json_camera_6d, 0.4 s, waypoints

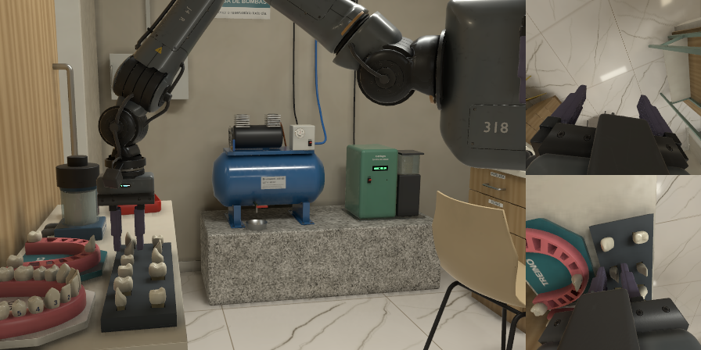R -239 120 976, 0 99 17, 98 -3 19, 28. L 345 -90 599, 0 99 17, -91 -7 40, 94. Base. Camera 333, 0 -99 -17
{"right": {"position": [-0.239, 0.120, 0.976], "rotation": [-0.188, -0.164, 0.968, 0.982, -0.031, 0.185], "gripper": 0.028}, "left": {"position": [0.345, -0.090, 0.599], "rotation": [-0.407, 0.156, -0.900, -0.913, -0.070, 0.401], "gripper": 0.094}, "base": [0.000, 0.000, 0.000]}

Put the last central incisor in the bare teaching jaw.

{"right": {"position": [-0.239, 0.127, 0.977], "rotation": [-0.188, -0.164, 0.969, 0.982, -0.030, 0.185], "gripper": 0.028}, "left": {"position": [0.345, -0.090, 0.599], "rotation": [-0.407, 0.156, -0.900, -0.913, -0.070, 0.401], "gripper": 0.094}, "base": [0.000, 0.000, 0.000]}
